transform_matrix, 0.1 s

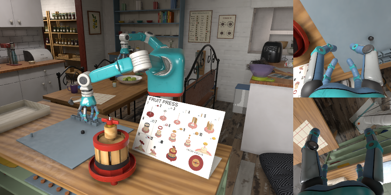R 394 -280 320, 0 0 -100, 0 100 0, 126, tips 0 -73 123, 72 0 123, 0 72 123, -72 0 123. L 373 603 163, 1 0 -100, 100 -3 1, 47, tips 0 34 124, 26 0 123, 0 -26 123, -27 0 123. Base. Camera -94 1620 632, 15 -94 -31, -99 -15 0
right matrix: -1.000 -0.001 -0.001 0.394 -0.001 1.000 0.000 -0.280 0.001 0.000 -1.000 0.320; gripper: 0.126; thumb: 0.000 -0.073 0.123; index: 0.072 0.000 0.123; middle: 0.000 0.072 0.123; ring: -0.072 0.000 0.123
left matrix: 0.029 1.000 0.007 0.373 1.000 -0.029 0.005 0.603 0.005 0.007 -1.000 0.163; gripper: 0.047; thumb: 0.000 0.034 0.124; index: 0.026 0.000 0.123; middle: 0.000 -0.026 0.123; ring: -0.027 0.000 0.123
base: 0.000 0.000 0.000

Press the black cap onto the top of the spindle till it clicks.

right matrix: -1.000 -0.001 -0.001 0.394 -0.001 1.000 0.000 -0.281 0.001 0.000 -1.000 0.319
left matrix: -0.054 0.999 0.004 0.402 0.999 0.054 0.005 0.568 0.005 0.005 -1.000 0.135; gripper: 0.033; thumb: 0.000 0.025 0.124; index: 0.020 0.000 0.122; middle: 0.000 -0.020 0.122; ring: -0.021 0.000 0.122
